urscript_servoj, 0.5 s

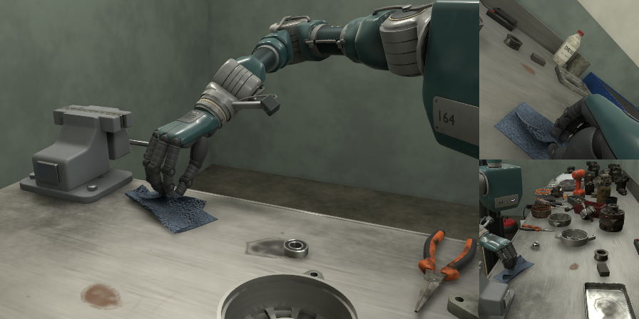R joints 68 81 -82 130 -136 30 -137, 490 -183 30, 31 17 -93, 82 45 36, 9, tips 15 36 124, 21 59 125, 4 60 125, -13 60 121, -28 60 109. Torso joints 649. Camera 627 507 327, -32 -89 -33, -94 34 0
servoj([1.1888, 1.4174, -1.4278, 2.2614, -2.3811, 0.5321, -2.3978])
rq_move(232)
set_thumb([0.015, 0.036, 0.124])
set_index([0.021, 0.059, 0.125])
set_middle([0.004, 0.060, 0.125])
set_ring([-0.013, 0.060, 0.121])
set_little([-0.028, 0.060, 0.109])
set_torso([0.649])

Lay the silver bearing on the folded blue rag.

servoj([1.3698, 1.3247, -1.3563, 2.2442, -2.0015, 0.9810, -2.5203])
rq_move(190)
set_thumb([0.015, 0.027, 0.125])
set_index([0.021, 0.066, 0.125])
set_middle([0.004, 0.067, 0.125])
set_ring([-0.013, 0.067, 0.121])
set_little([-0.028, 0.068, 0.109])
